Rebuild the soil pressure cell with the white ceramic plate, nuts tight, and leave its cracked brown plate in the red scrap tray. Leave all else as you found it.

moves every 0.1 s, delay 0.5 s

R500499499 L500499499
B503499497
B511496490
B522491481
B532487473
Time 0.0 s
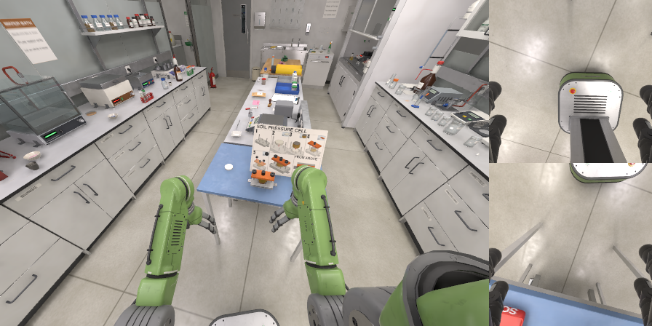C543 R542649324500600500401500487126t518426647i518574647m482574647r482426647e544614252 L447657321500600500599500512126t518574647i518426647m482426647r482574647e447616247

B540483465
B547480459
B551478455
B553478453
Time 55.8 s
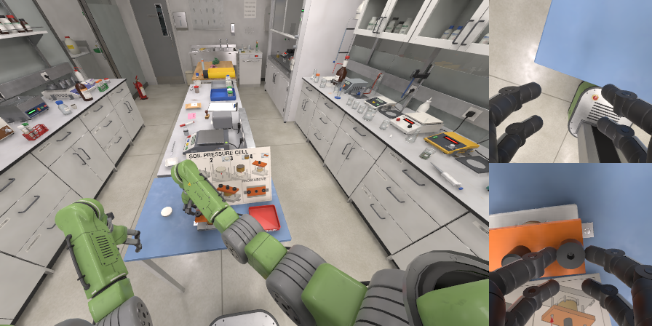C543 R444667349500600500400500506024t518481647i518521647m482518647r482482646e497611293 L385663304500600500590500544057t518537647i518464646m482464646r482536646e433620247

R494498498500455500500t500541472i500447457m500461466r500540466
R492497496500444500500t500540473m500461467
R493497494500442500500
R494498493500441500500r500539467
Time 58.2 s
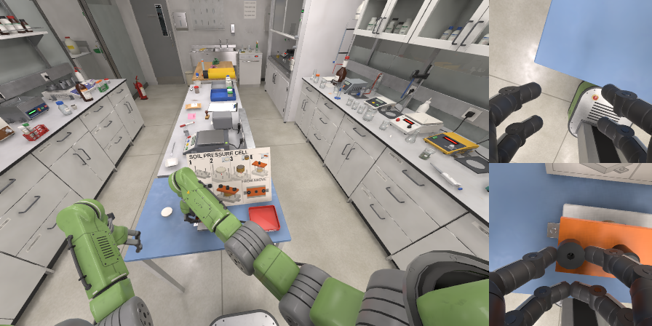C543 R444667340501600500600499509024t519481646i518521647m482506642r482492642e499608287 L385664304500600500590500544057t518537647i518464646m482464646r482536646e433621248

R498499508500559500500t500500501m500511504r500490504
R500499508501559500500t500499501i500500501m500512504r500489504
R501499508501559500500m500508503r500492503
R503499507500558501500m500505501
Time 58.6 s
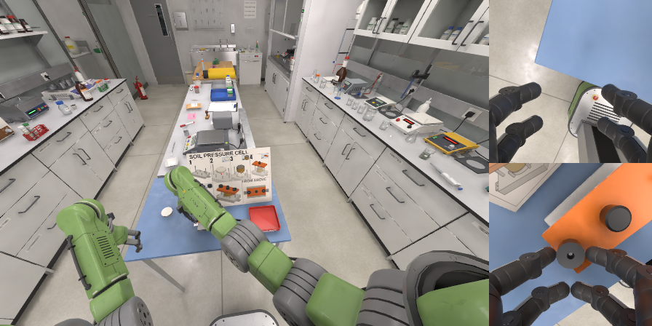C543 R440667342500600499562499422028t519479645i518523646m482508642r482491642e496609289 L385664304500600500590500544057t518537647i518464646m482464646r482536646e434621248

R506498506500558501500m500503501r500497501
R508499505500559500500t500499500
R509499505500559500500t500501500i500497500m500499500r500502500
R509500503500559500500t500504500i500495500m500495500r500505500
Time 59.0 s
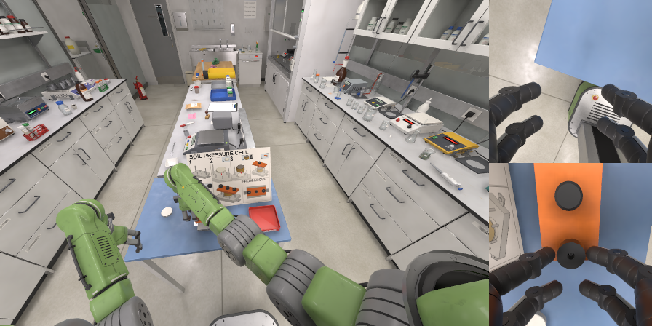C543 R439667346500600500479500402029t519478646i518523647m482520646r482480646e495608292 L385664304500600500590500544057t518537647i518464646m482464646r482536646e434621247

R509501501500556500500i500495500r500505500
R507501499500537500500t500504500i500494500m500495500r500505500
R504500498500514500500t499500500i500498500m500498500r500501500
Rt500517493i500474489m500477490r500524489
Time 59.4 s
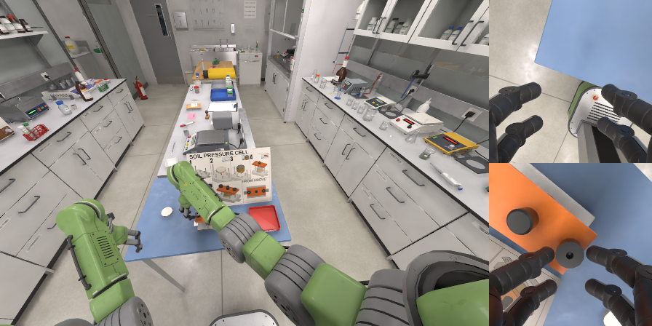C543 R441667348500600500416500445030t519477646i518523647m482523647r482478647e496609294 L385664304500600500590500544057t518537647i518464646m482464646r482536646e434621247

Rt500534481i500453468m500456470r500544469
R501500499500497500500t500543469i500444448m500451454r500550453
R498499499500478500500t500541472i500446453m500460464r500540464
R494498498501455500500i500446456m500461467r500539467
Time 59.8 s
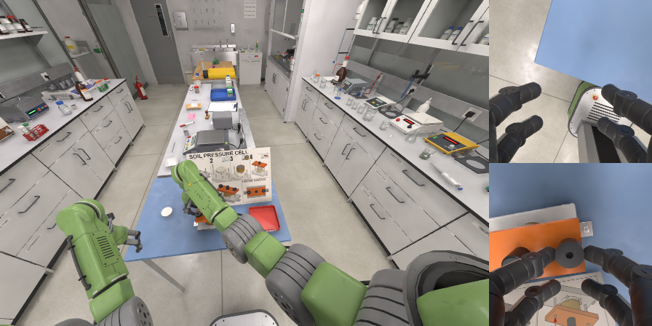C543 R444668349500600500400500508024t519480647i518520647m482517646r482483647e497612293 L385664304500600500590500544057t518537647i518464646m482464646r482536646e433621247

R493498496501444500500t500540473i500446454m500460466r500540466
R493498495500442500500
R495499493500441500500
R496498492500441500500
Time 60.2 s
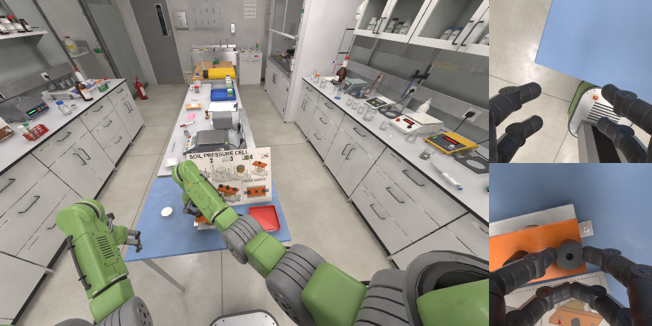C543 R444668349500600500400500502019t519483645i518517646m482505641r482496640e497611293 L385664304500600500590500544057t518537647i518464646m482464646r482536646e434621247

R498498491500442500500t500540474i500446456m500460467r500539467
R500498491500442500500t500539474m500461467
R502498491500442500500t500539475i500447457
R504498491500441500500m500461468r500538468
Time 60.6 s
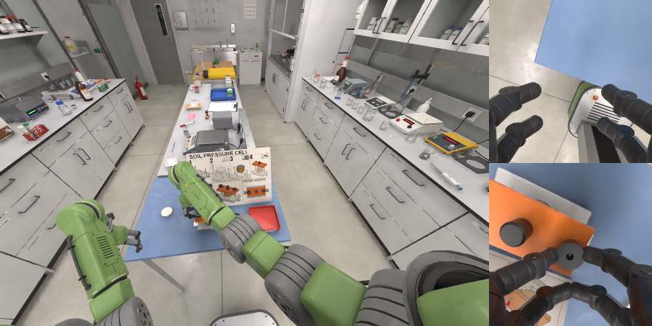C543 R440668348500600500430500428019t519483645i518517646m482505641r482496641e495609293 L385664304500600500590500544057t518537647i518464646m482464646r482536646e434621247

R505498492500441500500i500447458m500462468
R507498493500442500500
R508498495500442500500t499538476i500447459m500462469r500537469
R509498496500441500500
